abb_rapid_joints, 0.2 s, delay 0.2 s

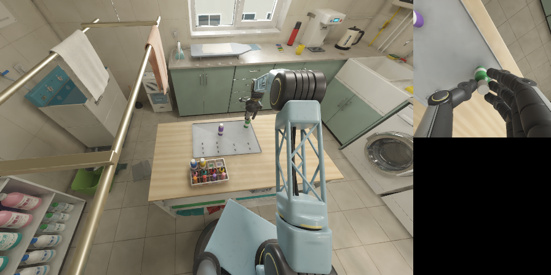R joints -28 55 -5 72 3 50 25, 826 354 112, 6 0 -100, 100 -2 6, 21, tips 0 -21 176, 30 18 177, 0 22 178, -30 17 177. Torso joints 552. Base. Head 31 53. Camera 4 242 875, 51 31 -80, 51 -86 0
MoveAbsJ [-28.0,54.6,-4.7,71.9,2.7,50.5,24.7], vmax, fine, tool0;
g_MoveTo 20.6;
Set_thumb [0.0,-21.5,175.7];
Set_index [30.3,17.7,176.9];
Set_middle [0.0,22.4,178.3];
Set_ring [-30.3,16.7,177.3];
Set_torso [552.3];
Set_base [0.0,0.0,0.0];
Set_head [30.9,53.3];

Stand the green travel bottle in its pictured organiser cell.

MoveAbsJ [-28.1,51.4,-4.8,71.5,2.5,54.0,24.7], vmax, fine, tool0;
g_MoveTo 5.8;
Set_thumb [0.0,-17.7,174.1];
Set_index [30.3,18.0,176.9];
Set_middle [0.0,16.1,176.5];
Set_ring [-30.3,15.5,177.0];
Set_base [0.1,0.0,0.0];
Set_head [30.8,53.3];
